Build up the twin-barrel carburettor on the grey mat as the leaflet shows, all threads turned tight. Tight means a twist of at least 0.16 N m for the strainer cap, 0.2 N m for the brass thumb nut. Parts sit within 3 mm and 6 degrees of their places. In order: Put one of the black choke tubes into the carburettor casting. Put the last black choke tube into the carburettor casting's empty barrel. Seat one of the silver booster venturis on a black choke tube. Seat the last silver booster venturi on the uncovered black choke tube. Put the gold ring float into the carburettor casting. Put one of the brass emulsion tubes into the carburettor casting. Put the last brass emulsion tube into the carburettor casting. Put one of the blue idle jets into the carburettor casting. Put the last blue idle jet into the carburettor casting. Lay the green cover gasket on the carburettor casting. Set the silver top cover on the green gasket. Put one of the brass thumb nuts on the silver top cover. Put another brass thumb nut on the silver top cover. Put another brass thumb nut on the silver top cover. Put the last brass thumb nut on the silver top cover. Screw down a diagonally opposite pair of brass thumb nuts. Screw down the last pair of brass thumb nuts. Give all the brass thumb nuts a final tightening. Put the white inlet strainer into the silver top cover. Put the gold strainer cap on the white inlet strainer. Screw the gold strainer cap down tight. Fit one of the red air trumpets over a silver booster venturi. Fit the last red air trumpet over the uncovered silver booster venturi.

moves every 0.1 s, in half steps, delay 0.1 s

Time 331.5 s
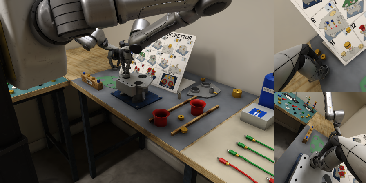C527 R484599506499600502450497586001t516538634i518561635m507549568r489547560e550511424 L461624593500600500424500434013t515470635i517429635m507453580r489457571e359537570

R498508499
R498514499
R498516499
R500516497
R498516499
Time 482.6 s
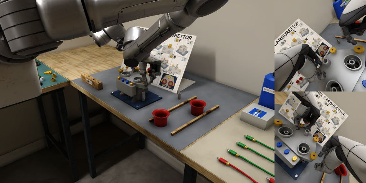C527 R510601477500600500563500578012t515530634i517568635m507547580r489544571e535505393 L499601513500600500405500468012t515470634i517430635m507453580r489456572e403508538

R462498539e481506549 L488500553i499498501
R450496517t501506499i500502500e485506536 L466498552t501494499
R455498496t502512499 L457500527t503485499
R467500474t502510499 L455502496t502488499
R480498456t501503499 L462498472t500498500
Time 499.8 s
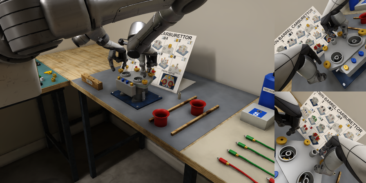C527 R508601501500600500546500589022t514524634i517578636m507546580r489544571e529506408 L473601519500600500414500449020t514475634i516424635m507453580r489457571e381509544

hold
L500498497
hold
R502500496
L502498496
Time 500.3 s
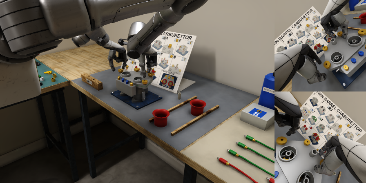C527 R508601501500600500546500589022t514524634i517578636m507546580r489544571e529506407 L473601518500600500414500449020t514475634i516424635m507453580r489457571e381509543

L502498496
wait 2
R500496497t500501500i500497499 Lt500498500
Rt501504500i500494499 Lt501495500i500504500
Ri500495500
Rt501504500
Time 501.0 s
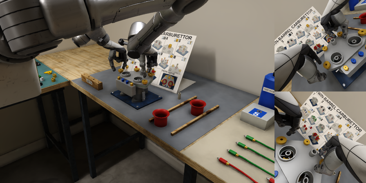C527 R508601501500600500546500589019t514526634i517575635m507546580r489544571e529506407 L474601518500600500414500449018t515473634i516425635m507453580r489457571e382509543

Rt501510498i501491498m500501499r500500499 Lt501490498i502509498m500500499r500500499
R499498496t500499500i500499500m500501500r500500501 L497498497t500501500i500500501m499500500r500500501
R495498489t500502499i500496499r500500501 L490498493t500496499i500504499r500500501
R495498480t499497501i499504501 L488498484t499505501i499497501m500500501e504498499
R520500469 L504498460e531500495
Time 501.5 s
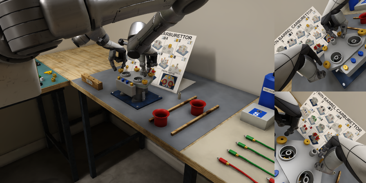C527 R508601500500600500546500589011t515531633i517569635m507547580r489544571e529506407 L473601518500600500414500449010t516467634i517430635m506453580r489457571e381509544

R547500466 L524500444
R553500480 L533500457
R538500497i499493499 L533500480i501507499
R519498517e491496517 L528496503
R504498530i500499500 L518496519500500500500i500501500
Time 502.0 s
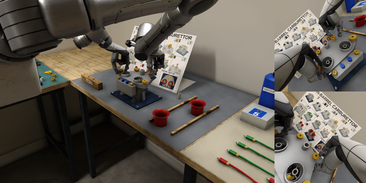C527 R516601496500600500546500589014t515530634i516573636m507547580r489544572e533506400 L477601510500600500414500449014t515470634i516427636m507453580r489457572e390510542

R475496535 L496498540
R451496530 L475498552t500499500e460492508
R446498513 L464500543t501492499e457492508
R461500491t502510499 L463500513t502489499
R478500466t501505499 L462500484t501496500
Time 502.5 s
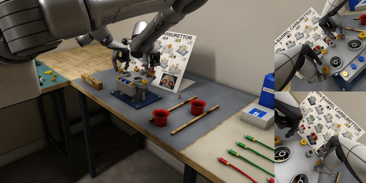C527 R511601502500600500546500589017t515526635i516571636m507547580r489544572e529506408 L476601518500600500414500449016t515473635i516428636m507453580r489457572e385509543

R491498453t500501500 L470498465t500499500
R518498455t500499500e515496469 L495496452t500501500
R543498467e513494471 L520498448
R558500489i499496499e506496486 L539500463t500501500i501505499
R554502507i498489498e497500506 L550500483i502514498
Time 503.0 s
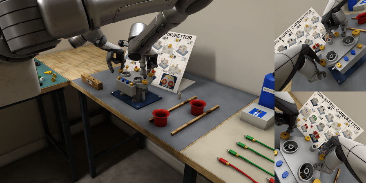C527 R509601496500600500544500590018t515530634i519581637m507548580r489544572e532506401 L471601512500600500415501448019t515470634i514416637m507453581r489457572e384510543

R528498526i499490498e487504529 L544496505i502514498
R506494541i499498499e481502541 L529496528i501504499
R475496543i500501500e479506542 L499500545i500499500
R453500532e481510538 L475500555
R446500510e490508521 L458500546t501491499
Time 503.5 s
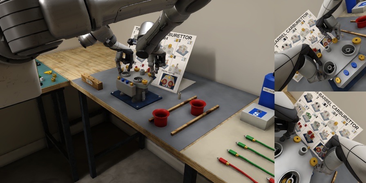C527 R518601500500600500546500589016t515527635i516570635m507548580r489544572e530506406 L482601512500600499414499450016t514474635i517431635m507453580r489457572e391510542

R458500488t502512499e501504499 L456500512t503485498
R475500463t501508499e510502482 L459500484t501493499
R491498450t500502500e516502471 L468498464t500499500
R520498451t500499500e516500468 L496496449t500502500
R543498464 L521498447
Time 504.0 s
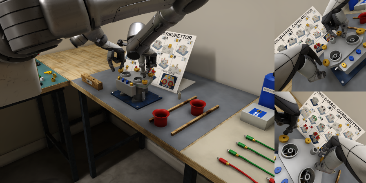C527 R508601498500600500546500589012t515532634i517571635m507548580r489544572e530506405 L471601516500600500414500449011t515468634i517429635m507453581r489457572e381510544

R557502490 L541500461
R556502510t500499500i497491499 L550500483i502514499e544500491
R530498526i499490498 L544498505i502514498e527494494
R508494540i499497500 L529496528i500504499e511494497
R474496542i500501500 L499498545i500499500e484496504
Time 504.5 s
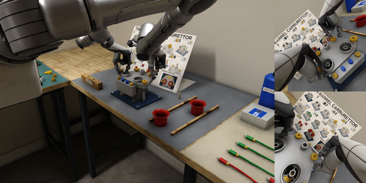C527 R518601497499600500546500589013t515530634i516571635m507548580r489544572e532506402 L480601510499600500414500449012t515470634i517430635m507453580r489457572e391510542

R451498533 L475498555e463496508
R445500509t501506499i500501500 L460500544t502491499e457496508
R459500486t502512499 L456500512t503485498
R477500464t502508499 L459500481t501493499
R491498450t500502500 L470498463t500499500
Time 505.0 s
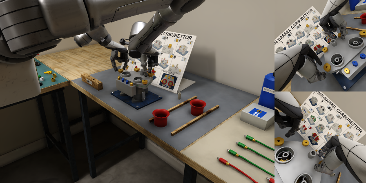C527 R509601502500600500546500589015t515529634i516572635m507548580r489544572e529506408 L474601519500600500414500449013t515470634i517429635m507453581r489457572e383509543

R520498451t500499500e515496469 L496496449t500502501
R545498466 L522498448
R557500490i499495499 L541500461
R552502508i499488498 L549500481i502514499
R528498526i499490498 L542496507i502513498e527492494
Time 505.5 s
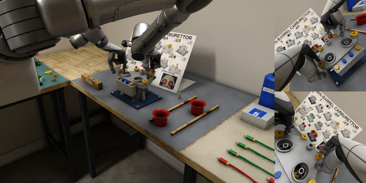C527 R514601496500600500545500589017t515530634i517578636m507548580r489544572e532506400 L474602511500600500414500448018t515470634i515420636m507453580r489457572e387511543

R505496543i499498500 L528496529i500503500e513492496
R474496545i499501500 L500498547e486496503
R453498532 L475500555i499498500e463496508
R445498509i500501500 L459500544t502490499e457494508
R459500486t502513498 L456500512t503485498i500499500
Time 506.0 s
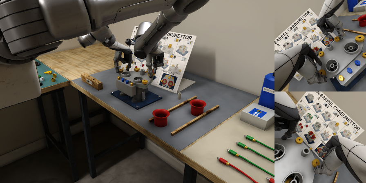C527 R514601502500600500546500589024t513519635i516571635m507548580r489544572e529506407 L479601516499600500414499449024t513482636i516430636m507453580r489457572e388509542

R477502464 L459500481
R491498450t500501500e515498472 L470498463t500500499
R520496451e515496469 L496496449t500502500
R543498464e516496465 L520498448
R557502490t500499500i499496499e506496486 L541500461
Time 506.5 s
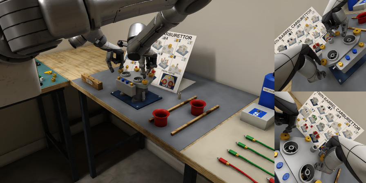C527 R508601496500600501545500589015t515531634i518576636m507548580r489544572e531506403 L471601514500600501415500448015t515469634i515424636m507453581r489457572e382510544

R552502508i498489498 L550500483i503514498
R529498528i499490498 L544496505i502514498
R506496541i499498500 L529496528i500503499
R475496543 L500498547
R453498532i500502500 L475498555t500498500i499498500e465492506
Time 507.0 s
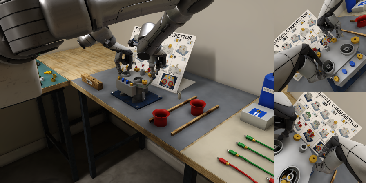C527 R518601500499600500546500589013t515530634i516570635m507548580r489544572e531505404 L482601512499600500414499449014t515472634i517431635m507453580r489457572e391511542

R445498509t501507499i500501500 L458500546t502491499e459490506
R458500488t502513499 L456500512t503485499i500498501
R477500464 L461500482t501493499
R491498450t500501500e515498472 L470498463t500499500
R520496451e515496469 L496496449t500502500
